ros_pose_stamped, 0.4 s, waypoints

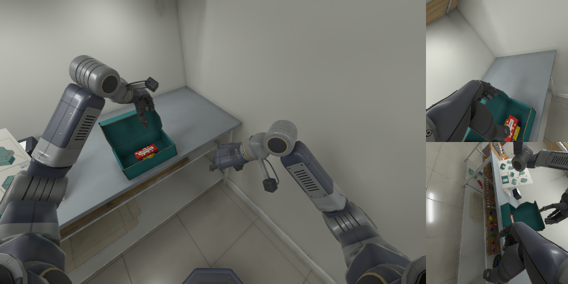R 437 -39 943, 34 1 -94, -2 100 0, 50, tips 15 3 124, 16 91 126, 6 44 74, -10 40 66, -21 39 59. L 583 236 1057, 9 -2 -100, -100 -4 -8, 71, tips 15 -5 124, 21 -90 125, 4 -91 125, -12 -92 122, -28 -95 107. Base. Camera 115 1 1397, 71 0 -71, 1 -100 0
right_pose: {position: {x: 0.4372, y: -0.0386, z: 0.9425}, orientation: {x: -0.012, y: 0.985, z: 0.004, w: 0.173}}
right_gripper: {position: 0.0497}
right_thumb: {thumb_x: 0.0154, thumb_y: 0.0027, thumb_z: 0.1244}
right_index: {index_x: 0.0155, index_y: 0.0912, index_z: 0.1256}
right_middle: {middle_x: 0.0062, middle_y: 0.0435, middle_z: 0.0741}
right_ring: {ring_x: -0.0097, ring_y: 0.0401, ring_z: 0.0656}
right_little: {little_x: -0.0211, little_y: 0.0395, little_z: 0.0593}
left_pose: {position: {x: 0.5829, y: 0.2357, z: 1.0574}, orientation: {x: -0.720, y: 0.692, z: -0.039, w: 0.021}}
left_gripper: {position: 0.0706}
left_thumb: {thumb_x: 0.0152, thumb_y: -0.0050, thumb_z: 0.1244}
left_index: {index_x: 0.0210, index_y: -0.0903, index_z: 0.1255}
left_middle: {middle_x: 0.0039, middle_y: -0.0908, middle_z: 0.1252}
left_ring: {ring_x: -0.0120, ring_y: -0.0923, ring_z: 0.1220}
left_little: {little_x: -0.0280, little_y: -0.0953, little_z: 0.1068}
base: {forward: 0.0000, left: 0.0000, turn_left: 0.000}

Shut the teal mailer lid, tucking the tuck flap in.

right_pose: {position: {x: 0.4369, y: -0.0385, z: 0.9427}, orientation: {x: -0.012, y: 0.985, z: 0.004, w: 0.173}}
right_gripper: {position: 0.0500}
right_thumb: {thumb_x: 0.0154, thumb_y: 0.0029, thumb_z: 0.1243}
right_index: {index_x: 0.0155, index_y: 0.0911, index_z: 0.1256}
right_middle: {middle_x: 0.0063, middle_y: 0.0434, middle_z: 0.0733}
right_ring: {ring_x: -0.0098, ring_y: 0.0403, ring_z: 0.0651}
right_little: {little_x: -0.0208, little_y: 0.0395, little_z: 0.0593}
left_pose: {position: {x: 0.6049, y: 0.2744, z: 1.1217}, orientation: {x: -0.783, y: 0.621, z: -0.007, w: -0.024}}
left_gripper: {position: 0.0496}
left_thumb: {thumb_x: 0.0151, thumb_y: -0.0139, thumb_z: 0.1243}
left_index: {index_x: 0.0210, index_y: -0.0776, index_z: 0.1254}
left_middle: {middle_x: 0.0039, middle_y: -0.0778, middle_z: 0.1252}
left_ring: {ring_x: -0.0120, ring_y: -0.0798, ring_z: 0.1219}
left_little: {little_x: -0.0273, little_y: -0.0829, little_z: 0.1092}
